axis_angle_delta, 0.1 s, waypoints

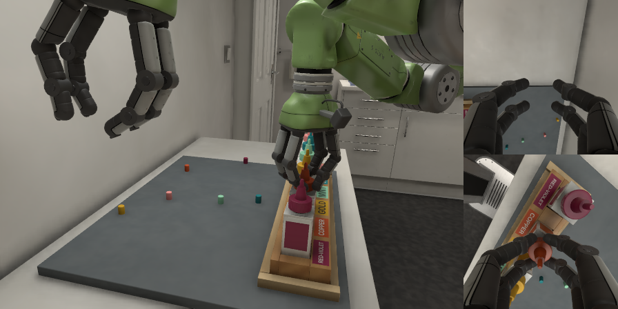R 410 114 143, 0 0 -100, 82 57 0, 7, tips 19 -12 146, 18 11 145, -18 10 146, -18 -11 145. L 596 384 296, 23 8 -97, 97 4 24, 33, tips 18 24 147, 18 -24 147, -18 -24 146, -18 24 147. Base. Camera 403 652 355, 23 -92 -31, -97 -25 2

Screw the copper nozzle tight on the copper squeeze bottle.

right position: 0.0 0.0 0.0; rotation: 0.05 0.07 -1.00 0.8; gripper: 0.9; thumb: -0.1 -0.5 0.0; index: 0.0 0.5 0.0; middle: 0.0 0.5 0.0; ring: 0.0 -0.5 0.0
left position: 0.0 0.0 0.0; rotation: -0.72 0.53 -0.46 0.2; gripper: 3.3; index: 0.0 -0.1 0.0; middle: 0.0 0.0 0.0; ring: 0.0 0.0 0.0
